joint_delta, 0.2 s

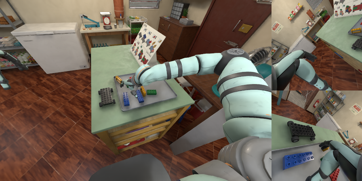R joints 93 62 -90 116 72 -55 73, 501 -100 62, 1 1 -100, 85 52 1, 81, tips 13 -25 94, 18 101 97, 3 101 98. L joints 76 84 -33 118 117 -110 87, 475 280 278, 0 0 -100, -100 0 0, 81, tips 13 10 103, 18 -89 104, 3 -89 105. Torso joints 238. Base. Head -17 41. Camera 143 -23 481, 63 -22 -74, -28 -96 4

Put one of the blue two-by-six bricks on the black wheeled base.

R503535495552482385705500t500503502i500498501m500499500 B500500500
